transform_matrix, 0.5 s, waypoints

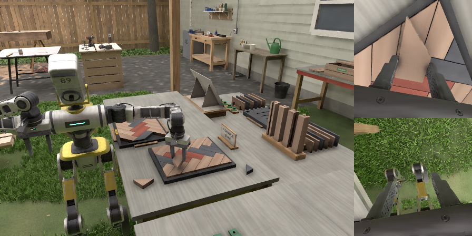R 382 -130 238, -1 0 -100, 0 -100 0, 59. L 402 448 85, -3 4 -100, -70 -72 -1, 48. Base. Camera 1352 101 749, -86 31 -41, 34 94 -1
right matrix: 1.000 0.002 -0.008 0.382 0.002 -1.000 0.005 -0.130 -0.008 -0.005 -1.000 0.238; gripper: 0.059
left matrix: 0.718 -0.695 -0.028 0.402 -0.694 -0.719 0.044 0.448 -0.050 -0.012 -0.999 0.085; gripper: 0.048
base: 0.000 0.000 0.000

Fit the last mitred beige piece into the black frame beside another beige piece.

right matrix: 1.000 0.002 -0.006 0.381 0.002 -1.000 0.004 -0.131 -0.006 -0.004 -1.000 0.237
left matrix: 0.996 0.062 -0.062 0.285 0.066 -0.996 0.054 0.436 -0.058 -0.058 -0.997 0.085; gripper: 0.038
